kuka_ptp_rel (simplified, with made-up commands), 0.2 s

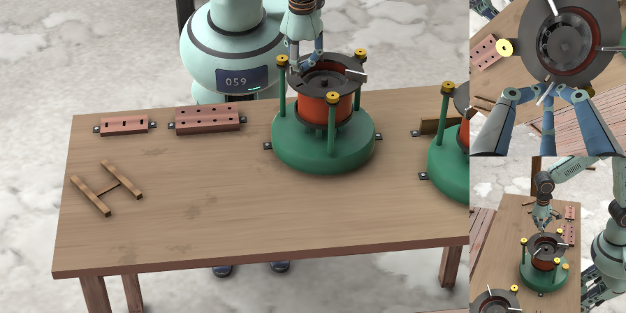R joints -19 4 114 -4 56 -9, 370 120 268, -1 -1 -100, 87 50 -1, 1, tips 0 -11 146, 5 5 145, -6 5 145. Torso joints 278. Base. Camera 1838 -93 1289, -75 2 -66, 8 100 -5

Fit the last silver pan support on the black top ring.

PTP_REL {A1 0.11, A2 0.19, A3 -0.02, A4 0.18, A5 -0.23, A6 -0.46}
GRIP(14.6)
